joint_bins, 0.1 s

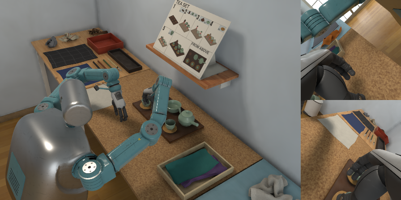R joints 121 2 -66 47 102 -83 -38, 662 41 142, 0 0 -100, 8 100 0, 44, tips 15 17 124, 21 77 125, 4 76 126. L joints 121 38 -70 111 116 -75 -17, 477 56 142, 0 0 -100, 8 100 0, 45, tips 15 -17 125, 21 -76 126, 4 -77 126. Torso joints 57. Base. Camera -114 -964 1098, 50 64 -59, 79 -61 1

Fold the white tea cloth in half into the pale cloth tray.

128 128 128 129 128 128 128 118 128 128 128 128 128 128 128 128 128 128 128 128 128 128 128 128 120 128 128 128 128 128 128 128 128 128 128 128 145 128
